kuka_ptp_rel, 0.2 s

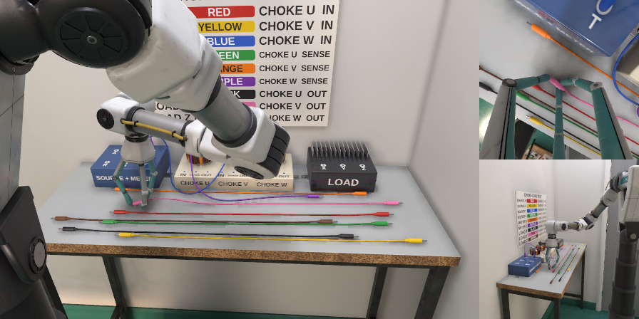R joints 30 34 -58 108 45 -88 158, 479 -113 13, 2 12 -99, -19 -97 -12, 20, tips 0 -29 201, 8 5 199, -10 5 198. Torso joints 542. Base. Camera -383 -293 616, 86 -10 -50, -14 -99 -3

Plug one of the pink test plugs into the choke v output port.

PTP_REL {A1 -2.20, A2 2.27, A3 2.70, A4 0.97, A5 2.61, A6 4.75, A7 -2.57}
GRIP(20.9)
SET_thumb({thumb_x 0.0, thumb_y -1.4, thumb_z -2.9})
SET_index({index_x 5.8, index_y 2.3, index_z 2.0})
SET_middle({middle_x -1.6, middle_y 0.5, middle_z 2.7})
